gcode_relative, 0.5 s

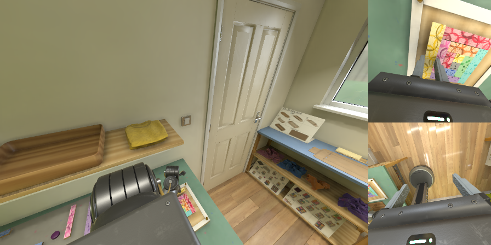R 459 -279 453, 0 0 -100, 0 -100 0, 110. L 276 540 58, 1 0 -100, 0 -100 0, 25. Base. Head 61 28. Camera 95 80 850, 43 77 -47, 87 -49 0

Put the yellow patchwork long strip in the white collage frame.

T2 G91 G1 X-1.0 Y0.6 Z-13.3 A0.0 B0.0 C0.0 S18.6
